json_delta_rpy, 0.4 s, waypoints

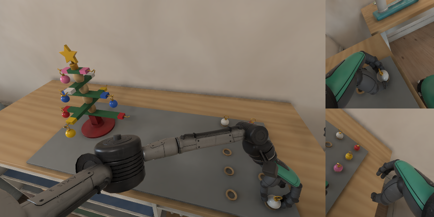R 519 -360 185, 0 1 -100, 100 0 0, 48, tips 15 15 124, 24 78 126, 6 78 125, -10 40 66, -22 39 59. L 402 -227 39, -28 -1 -96, 0 100 -1, 27, tips 15 -24 124, 24 -66 126, 7 -65 126, -10 -40 58, -21 -40 53. Base. Head 14 30. Camera 155 22 524, 76 21 -62, 24 -97 -4

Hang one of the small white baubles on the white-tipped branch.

{"right": {"position": {"x": 0.0, "y": 0.0, "z": 0.2}, "thumb": {"thumb_x": 0.1, "thumb_y": -0.3, "thumb_z": 0.0}, "index": {"index_x": 0.0, "index_y": 0.5, "index_z": 0.0}, "ring": {"ring_x": 0.0, "ring_y": -0.1, "ring_z": 0.0}, "little": {"little_x": 0.2, "little_y": 0.0, "little_z": 0.1}}, "left": {"position": {"x": 10.0, "y": 29.0, "z": 43.4}, "rotation": {"roll": 0.1, "pitch": -0.1, "yaw": 9.8}, "grip": 0.12, "thumb": {"thumb_x": 0.9, "thumb_y": -10.0, "thumb_z": -1.9}, "index": {"index_x": -0.9, "index_y": 5.8, "index_z": -2.2}, "middle": {"middle_x": -0.1, "middle_y": 3.4, "middle_z": -1.1}, "ring": {"ring_x": 0.0, "ring_y": -1.0, "ring_z": -1.0}, "little": {"little_x": 0.4, "little_y": -0.2, "little_z": -0.4}}, "base": {"forward": -0.2, "left": 0.0, "turn_left": 0.0}, "head": {"pan": -0.1, "tilt": 0.0}}
